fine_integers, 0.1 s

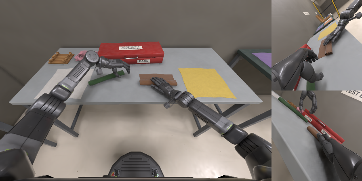R 544 -159 822, 41 25 -88, 76 45 48, 30, tips 55 104 74, 26 146 94, 5 153 102, -18 145 98, -40 123 85. L 608 81 936, 12 -33 -94, -32 88 -35, 50, tips 15 -14 124, 21 -79 125, 4 -80 125, -13 -80 122, -27 -82 109. Base. Head 0 49. Camera 85 0 1395, 64 0 -77, 0 -100 0
54409,-15867,82240,13995,24595,6264,3023,5522,10425,7414,2640,14557,9365,468,15339,10178,-1754,14453,9794,-4033,12252,8549,60811,8094,93632,-5232,29838,-5349,5013,1486,-1434,12412,2110,-7922,12509,389,-7972,12515,-1256,-7986,12163,-2748,-8218,10900,0,0,0,2,8490

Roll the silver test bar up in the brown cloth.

56002,-15904,82107,14008,24610,6202,2861,5522,10466,7431,2617,14345,9612,468,15381,10096,-1756,14507,9763,-4041,12238,8563,60824,8111,93612,-5236,29838,-5342,4989,1492,-1467,12413,2105,-7877,12507,392,-7924,12511,-1252,-7952,12167,-2741,-8178,10922,-8,-8,1,4,8486
